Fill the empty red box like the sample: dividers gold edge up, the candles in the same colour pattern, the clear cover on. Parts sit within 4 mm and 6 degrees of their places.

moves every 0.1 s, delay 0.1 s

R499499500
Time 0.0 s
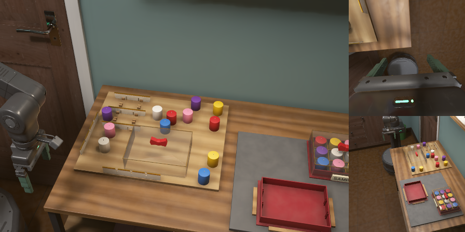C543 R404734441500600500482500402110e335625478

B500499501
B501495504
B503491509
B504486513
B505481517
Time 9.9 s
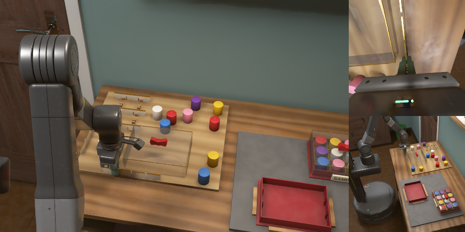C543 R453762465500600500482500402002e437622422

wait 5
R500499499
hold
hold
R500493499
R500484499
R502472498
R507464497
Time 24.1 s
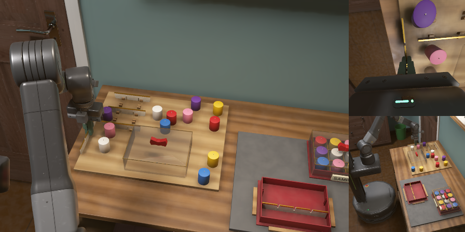C543 R427758508500600500598500482002e423637439

R502458499501501500500
R509457496500503500500
R519462491500505500500
R533474486500509500500
R544484481500512500500
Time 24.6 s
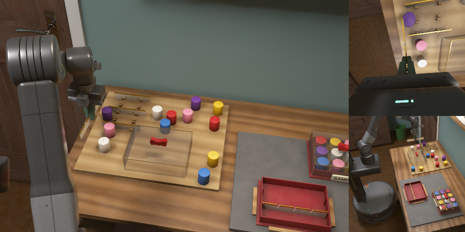C543 R438738503500600500596500471002e429627428

R549493478500513500500
R550497477500514500500
R550499478500514500500
R550499478499514499500
R550499478499514499500
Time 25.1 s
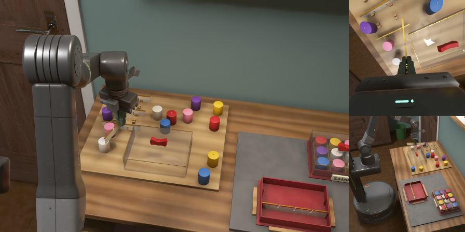C543 R465736491500600500585500447002e441622421

R550499478500514499500
R550500478500514500500
R549499478500513500500
R549499478500513499500
R549499478500514499500
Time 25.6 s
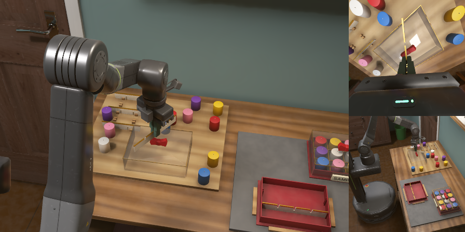C543 R491736480500600500570500428002e453621417

R550499478500514500500
R550499478500514500500
R549499478500514499500
R549499478500514499500
R549499478500514499500
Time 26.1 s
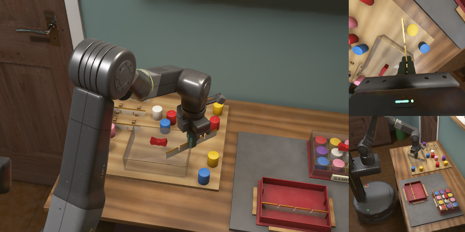C543 R519736469500600500548501412002e467623415

R549499478500514499500
R549499478500514500500
R549499478500513500500
R548499478499513499500
R548498478499514499500
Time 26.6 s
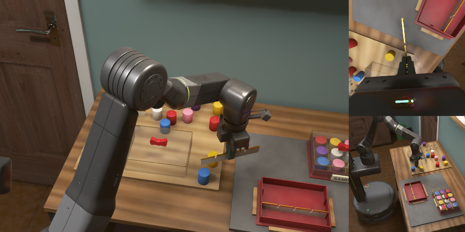C543 R549736456500600500520500402002e481628413

R548499478500514500500
R549499478500514500500
R549499478500514499500
R548501479500514499500
R546507479500513499500
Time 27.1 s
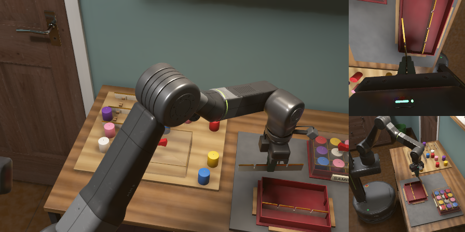C543 R574736445499600500496500400002e498638410

R541515481500512499500
R529522486500508499500
R517525492500505499500
R507520496
R502513498
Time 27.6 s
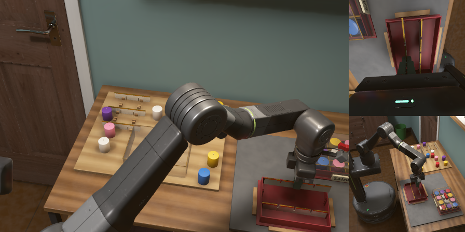C543 R589748439500600500482500402002e510648410

R499505499
hold
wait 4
R498499500
hold
hold
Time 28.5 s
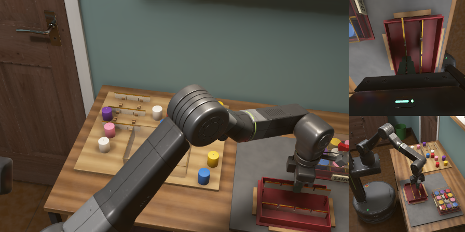C543 R589749439500600500482500402002e510649411

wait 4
R499504499
R499509499500501500500
R499512499
R499512499
R499513499
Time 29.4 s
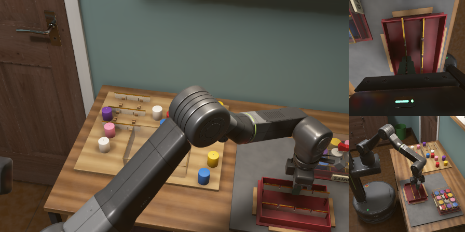C543 R589754438500600500481500402002e512651411

R499513499
R499511499
R499508500
R499504500
hold
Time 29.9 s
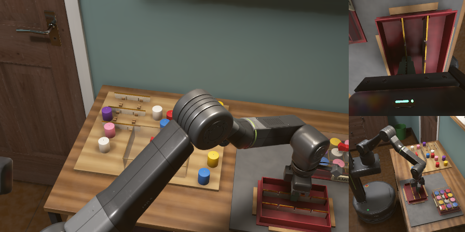C543 R589760439500600500481500402002e513654412

hold
R499500499500500500514
hold
hold
hold
hold
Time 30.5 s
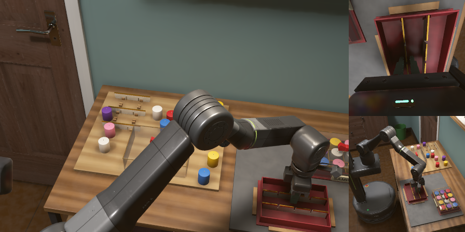C543 R589760438500600500481500402016e513654412

hold
hold
hold
hold
hold
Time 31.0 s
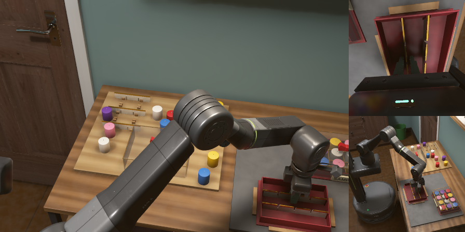C543 R589760438500600500481500402016e513654412

hold
hold
hold
R499493499
R499484500
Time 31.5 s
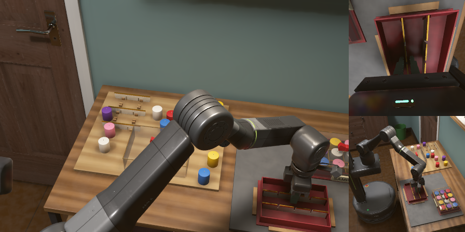C543 R588759438500600500481500402016e513653412

R497472501
R492464503
R479466510
R467473518500500500497
R458483523
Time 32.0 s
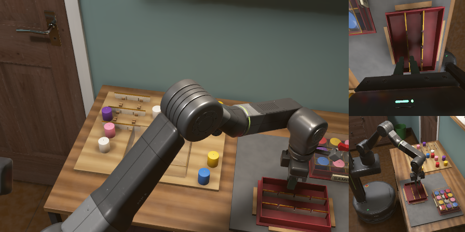C543 R580744443500600500481500402016e504643411

R454491524
R453496525
R453497526
R453497526
R453497526
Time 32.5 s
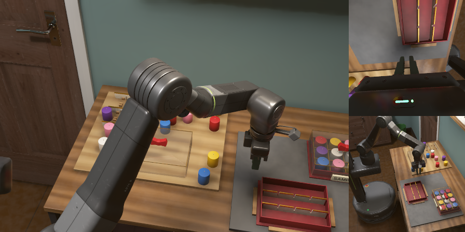C543 R555741458500600500481500402013e488633416

R453497526
R453497526
R453497525
R453497525
R453497526
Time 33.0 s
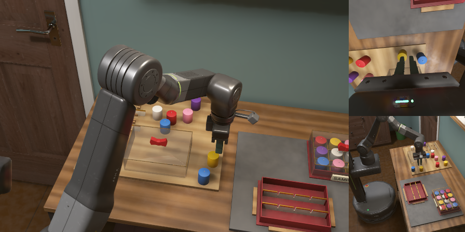C543 R529740472500600500481500402013e473629420

R453497526
R453497526
R453497525
R453498525
R453498526
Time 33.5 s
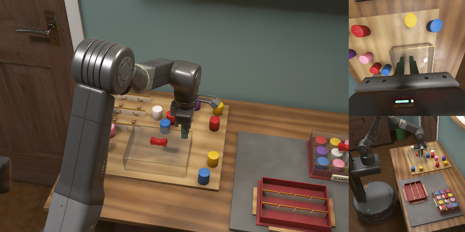C543 R501739489500600499481500402013e460627425

R453497526
R453497525
R454498525
R454498526
R454498526
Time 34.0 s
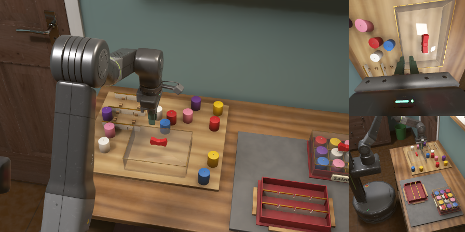C543 R477738502500600499481500402013e448629430

R454498525
R455503525
R458510523501499500500
R469518517
R481521510
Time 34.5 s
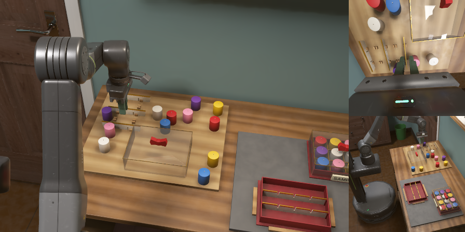C543 R454744516501600500482500402013e437634438

R491518504
R497512501
R500506499
hold
hold
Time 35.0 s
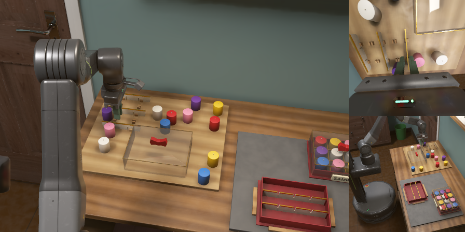C543 R452748516500600500482500402013e436637441

hold
hold
hold
hold
R501499499
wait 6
R502504498
R503510498
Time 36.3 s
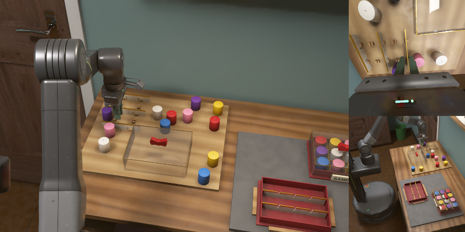C543 R452748516500600500482500402013e436637441

R504517498
R503522498
R501521498
R500516499500501500500
R500512499
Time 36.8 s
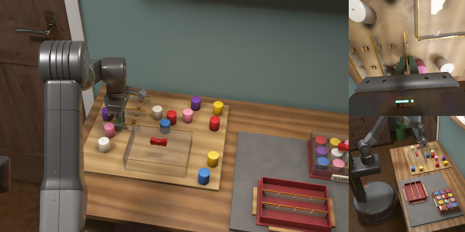C543 R454759516500600500482500402013e437642446

R500508499
R500503499
hold
R500500499500500500487
hold
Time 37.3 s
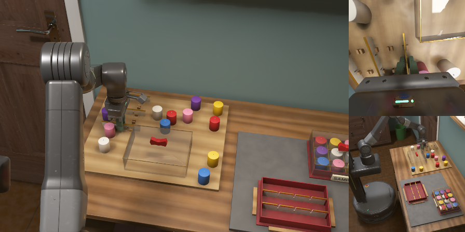C543 R454762516500600500481500402013e437643447

hold
R500499499
hold
hold
R500492499
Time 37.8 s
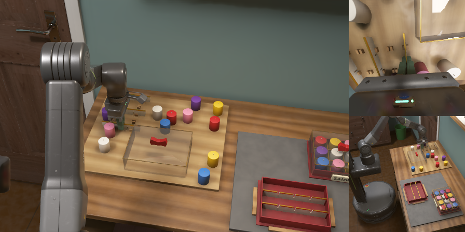C543 R454762516500600500481500402002e437643447

R500482499
R500468499
R502458499500499501500
R510457494500497501500
R521463487500494500500
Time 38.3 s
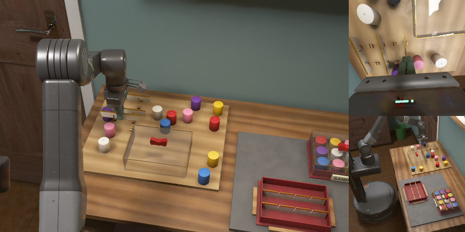C543 R455745515500600500483500401002e438635439

R533475480500490500500
R543486474500487500500
R548494472500485500500
R548497472500485499500
R547499471500485499500
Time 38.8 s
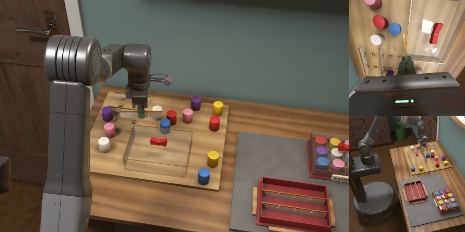C543 R478737502500600500508500400002e449628429

R547499471500485500500
R548499471499486500500
R548499471499486499500
R547499472500485499500
R547499472500485500500
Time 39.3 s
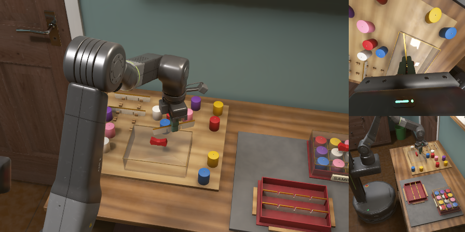C543 R505737486500600500536500407002e461626423

R547499471500485500500
R547499471500485499500
R547498472500485499500
R547498472500485499500
R547499471500485500500
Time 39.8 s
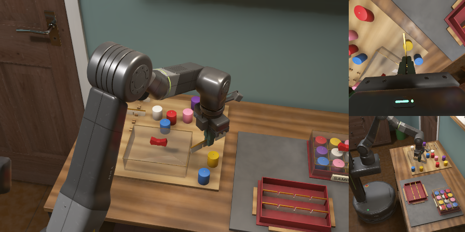C543 R534737469500600500563500423002e474628418

R547499471500485500500
R547499472500485499500
R546499472500485499500
R546499471499486499500
R547499471500486499500
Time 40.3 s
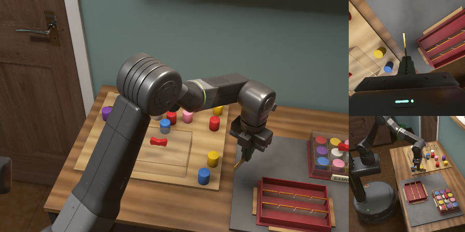C543 R558737455500600500581500441002e489633413

R546499472500485500500
R546498472500485500500
R547499472500485499500
R546501471500485499500
R544507473500486499500
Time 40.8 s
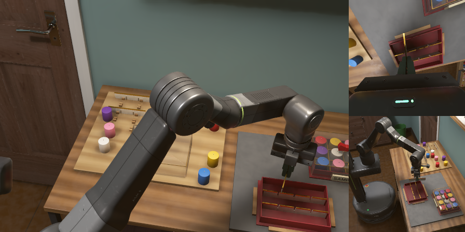C543 R585737439499600500594501467002e505642409

R541514475500487499500
R530522482500490500500
R517525489500494500500
R507521495
R501513498
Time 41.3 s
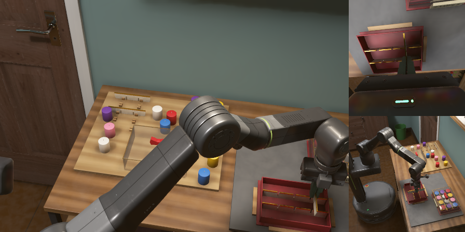C543 R600748431499600500598501482002e517654407

R499506499
hold
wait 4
R498498500
R497498500
hold
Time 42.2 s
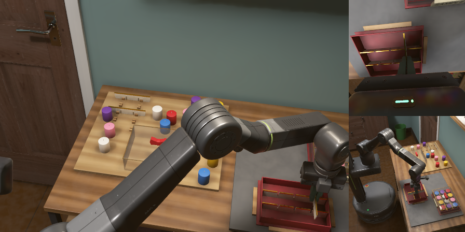C543 R599750431500600500598500482002e517655407

hold
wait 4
R499504500
R499509500
R499512500
R499512499
